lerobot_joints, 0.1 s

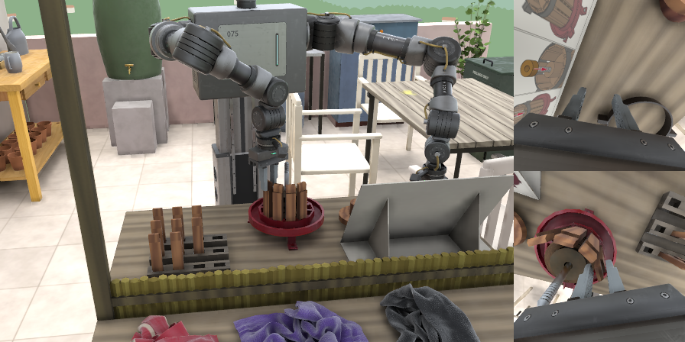R joints 98 -4 -121 111 -57 -3 -2, 390 -19 175, 0 0 -100, 40 -92 0, 24. L joints 79 56 -122 87 -48 -4 -142, 455 480 50, 0 0 -100, -99 -12 0, 48. Torso joints 868. Base. Camera 1662 -349 802, -89 21 -41, 23 97 -2
{"right_j1.pos": 97.7, "right_j2.pos": -4.0, "right_j3.pos": -121.5, "right_j4.pos": 110.7, "right_j5.pos": -57.4, "right_j6.pos": -3.1, "right_j7.pos": -2.1, "right_grip.pos": 22, "left_j1.pos": 79.1, "left_j2.pos": 55.6, "left_j3.pos": -122.5, "left_j4.pos": 86.8, "left_j5.pos": -48.1, "left_j6.pos": -4.1, "left_j7.pos": -141.8, "left_grip.pos": 44, "t1.pos": 867.6, "forward.pos": 0.0, "left.pos": 0.0, "turn_left.pos": 0.0}

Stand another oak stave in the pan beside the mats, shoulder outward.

{"right_j1.pos": 98.7, "right_j2.pos": -3.7, "right_j3.pos": -120.8, "right_j4.pos": 111.6, "right_j5.pos": -57.7, "right_j6.pos": -2.6, "right_j7.pos": -1.5, "right_grip.pos": 22, "left_j1.pos": 79.1, "left_j2.pos": 55.7, "left_j3.pos": -122.5, "left_j4.pos": 86.8, "left_j5.pos": -48.1, "left_j6.pos": -4.1, "left_j7.pos": -141.8, "left_grip.pos": 44, "t1.pos": 867.7, "forward.pos": 0.0, "left.pos": 0.0, "turn_left.pos": 0.0}
